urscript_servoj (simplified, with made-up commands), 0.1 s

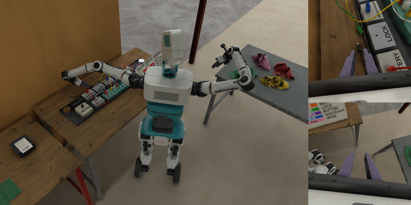R joints 31 128 -12 117 140 -66 -22, 369 -354 337, 41 29 -87, 57 -82 -1, 31. L joints 98 67 126 41 79 96 -140, 264 709 50, 51 -39 -77, -61 -79 0, 25. Torso joints 375. Base. Camera -1241 -21 1496, 69 6 -72, 13 -99 5
right: servoj([0.5371, 2.2280, -0.2097, 2.0498, 2.4516, -1.1591, -0.3863])
right: rq_move(193)
left: servoj([1.7068, 1.1665, 2.2017, 0.7091, 1.3844, 1.6840, -2.4486])
left: rq_move(205)
set_torso([0.375])
set_base([0.000, 0.000, 0.0000])

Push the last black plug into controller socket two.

right: servoj([0.5348, 2.2274, -0.2090, 2.0484, 2.4513, -1.1589, -0.3868])
left: servoj([1.7313, 1.1235, 2.1877, 0.7950, 1.4033, 1.6439, -2.4616])
set_base([0.000, 0.000, -0.0003])
